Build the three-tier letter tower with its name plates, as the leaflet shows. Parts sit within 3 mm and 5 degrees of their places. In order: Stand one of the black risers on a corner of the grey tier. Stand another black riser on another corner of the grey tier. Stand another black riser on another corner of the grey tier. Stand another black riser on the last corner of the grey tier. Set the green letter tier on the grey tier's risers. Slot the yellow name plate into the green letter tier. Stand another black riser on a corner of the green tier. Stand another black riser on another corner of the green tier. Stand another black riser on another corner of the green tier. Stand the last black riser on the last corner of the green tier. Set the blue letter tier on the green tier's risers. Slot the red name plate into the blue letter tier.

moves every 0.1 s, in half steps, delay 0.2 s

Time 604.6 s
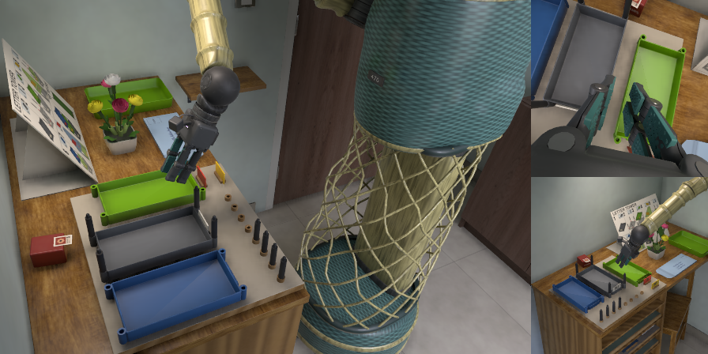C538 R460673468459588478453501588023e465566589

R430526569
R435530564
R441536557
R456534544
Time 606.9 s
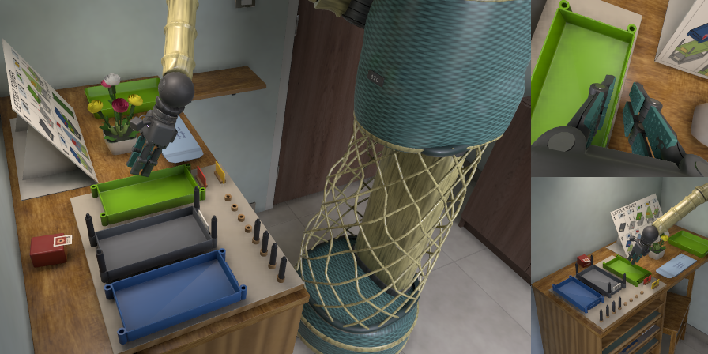C538 R436694491459589479453500588023e460578606

R502512499
Re497510505
hold
hold
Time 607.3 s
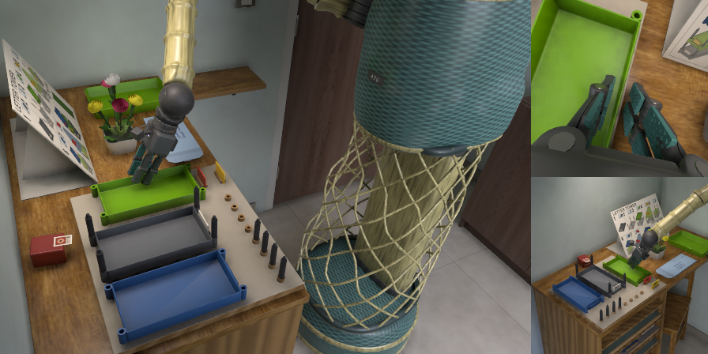C538 R436698491459589479453500588023e460581605

R500498500
hold
hold
R500498500
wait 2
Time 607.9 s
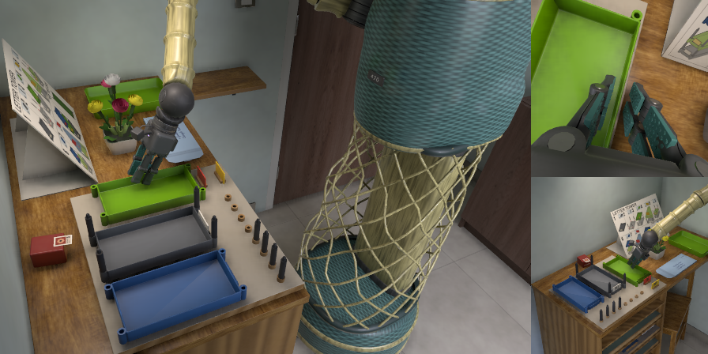C538 R436698491459589479453500588023e460581605

hold
R500498500500500500476
hold
hold
R502500499
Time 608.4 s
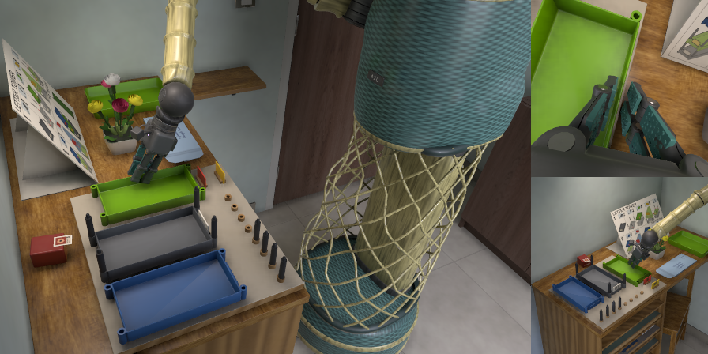C538 R435698491459589479453500588002e460581606

R502490499
R502474499
R503444497
R506414492
